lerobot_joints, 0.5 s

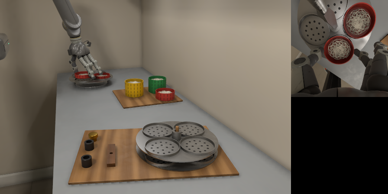R joints -40 42 -6 113 10 18 75, 498 311 93, 14 10 -98, 54 -84 -1, 92, tips 0 -61 176, 30 109 169, 0 55 178, -30 109 169. Torso joints 917. Base. Camera 277 -1125 434, 37 87 -33, 92 -39 -1
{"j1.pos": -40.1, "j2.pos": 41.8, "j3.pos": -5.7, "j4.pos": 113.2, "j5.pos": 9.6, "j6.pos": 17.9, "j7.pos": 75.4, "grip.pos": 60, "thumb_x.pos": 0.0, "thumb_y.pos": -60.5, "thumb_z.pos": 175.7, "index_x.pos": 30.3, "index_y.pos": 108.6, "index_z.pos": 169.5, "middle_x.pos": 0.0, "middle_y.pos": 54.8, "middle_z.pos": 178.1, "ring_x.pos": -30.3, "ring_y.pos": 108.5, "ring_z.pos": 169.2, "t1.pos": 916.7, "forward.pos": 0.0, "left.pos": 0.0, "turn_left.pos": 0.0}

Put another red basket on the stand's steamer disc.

{"j1.pos": -38.9, "j2.pos": 44.0, "j3.pos": -4.6, "j4.pos": 112.6, "j5.pos": 10.5, "j6.pos": 16.1, "j7.pos": 75.1, "grip.pos": 51, "thumb_x.pos": 0.0, "thumb_y.pos": -56.2, "thumb_z.pos": 175.8, "index_x.pos": 30.3, "index_y.pos": 108.5, "index_z.pos": 169.5, "middle_x.pos": 0.0, "middle_y.pos": 48.8, "middle_z.pos": 178.1, "ring_x.pos": -30.3, "ring_y.pos": 108.2, "ring_z.pos": 169.4, "t1.pos": 916.7, "forward.pos": 0.0, "left.pos": 0.0, "turn_left.pos": 0.0}
